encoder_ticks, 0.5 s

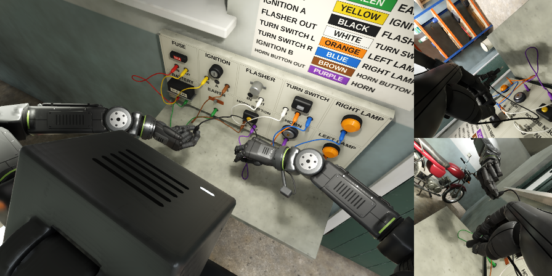R joints 73 43 -92 105 132 -28 -73, 450 15 183, 8 49 -87, -9 87 49, 4, tips 11 30 105, 20 45 106, 5 47 106, -9 36 47, -18 35 43. L joints 61 84 -82 134 131 -14 -155, 430 157 245, 87 -42 -24, 48 84 24, 7, tips 13 -29 105, 19 -48 106, 6 -48 105, -9 -35 47, -18 -35 43. Torso joints 764. Base. Camera 81 -81 868, 47 26 -84, 48 -88 -1
2875,2539,999,3242,3554,1727,1213,4,11,30,105,20,45,106,5,47,106,-9,36,47,-18,35,43,2742,3004,1114,3573,3538,1889,290,7,13,-29,105,19,-48,106,6,-48,105,-9,-35,47,-18,-35,43,764,0,0,2048

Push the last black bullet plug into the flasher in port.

2880,2533,994,3241,3550,1731,1220,0,13,41,102,19,40,104,5,42,103,-9,35,47,-18,35,43,2730,3009,1124,3569,3574,1885,253,0,15,-42,101,18,-41,103,5,-42,102,-9,-35,47,-18,-35,43,764,0,21,2048
